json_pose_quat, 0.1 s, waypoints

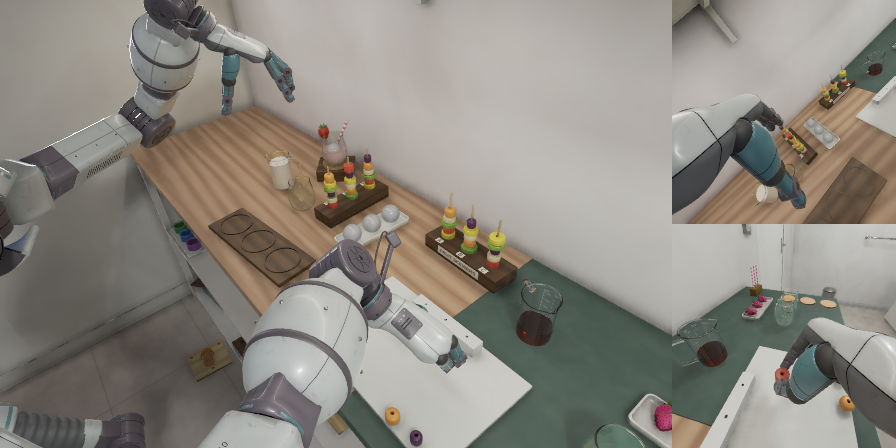R 858 -274 83, 45 12 -88, 26 -97 0, 8, tips 22 38 153, 23 78 155, 9 54 80. L 688 273 399, 0 0 -100, -100 0 0, 119, tips 22 14 152, 30 -130 154, 6 -130 154. Base. Camera 584 -700 756, 19 78 -60, 94 -32 -11
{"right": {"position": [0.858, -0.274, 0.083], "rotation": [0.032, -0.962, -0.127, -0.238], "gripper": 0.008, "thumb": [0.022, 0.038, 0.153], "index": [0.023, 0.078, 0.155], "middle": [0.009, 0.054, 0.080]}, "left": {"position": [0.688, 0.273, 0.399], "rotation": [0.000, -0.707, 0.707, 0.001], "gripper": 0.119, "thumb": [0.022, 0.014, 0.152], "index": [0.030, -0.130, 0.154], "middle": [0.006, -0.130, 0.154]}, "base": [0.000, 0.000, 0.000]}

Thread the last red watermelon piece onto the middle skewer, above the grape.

{"right": {"position": [0.878, -0.249, 0.094], "rotation": [0.029, -0.963, -0.122, -0.240], "gripper": 0.000, "thumb": [0.024, 0.063, 0.144], "index": [0.027, 0.052, 0.146], "middle": [0.009, 0.055, 0.079]}, "left": {"position": [0.689, 0.274, 0.398], "rotation": [0.000, -0.707, 0.707, 0.000]}}
